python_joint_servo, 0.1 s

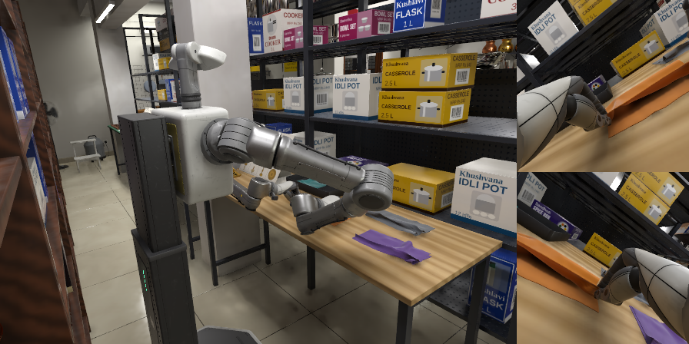R joints 55 50 -109 117 -28 -84 125, 569 -141 31, 54 5 -84, 84 0 54, 0, tips 17 40 135, 19 53 135, 7 48 68, -11 47 60. L joints 34 40 -83 115 -34 -80 100, 555 85 32, 54 -5 -84, -84 0 -55, 0, tips 17 -43 135, 18 -54 135, 7 -49 68, -11 -47 60. Torso joints 733. Base. Camera -340 -1016 597, 51 82 -28, 84 -54 -6
right.servo_j([0.963, 0.865, -1.895, 2.049, -0.481, -1.461, 2.182])
right.gripper.move(0.000)
right.move_thumb(0.017, 0.040, 0.135)
right.move_index(0.019, 0.053, 0.135)
right.move_middle(0.007, 0.048, 0.068)
right.move_ring(-0.011, 0.047, 0.060)
left.servo_j([0.585, 0.691, -1.441, 2.013, -0.594, -1.405, 1.753])
left.gripper.move(0.000)
left.move_thumb(0.017, -0.043, 0.135)
left.move_index(0.018, -0.054, 0.135)
left.move_middle(0.007, -0.049, 0.068)
left.move_ring(-0.011, -0.047, 0.060)
torso.move(0.733)
base.move(0.000, 0.000, 0.000)

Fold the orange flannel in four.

right.servo_j([0.962, 0.866, -1.895, 2.052, -0.483, -1.463, 2.181])
right.move_thumb(0.016, 0.040, 0.133)
right.move_index(0.017, 0.062, 0.135)
right.move_middle(0.007, 0.047, 0.075)
right.move_ring(-0.011, 0.044, 0.067)
left.servo_j([0.584, 0.693, -1.441, 2.015, -0.595, -1.404, 1.753])
left.move_thumb(0.016, -0.040, 0.133)
left.move_index(0.017, -0.062, 0.135)
left.move_middle(0.007, -0.047, 0.075)
left.move_ring(-0.011, -0.044, 0.067)
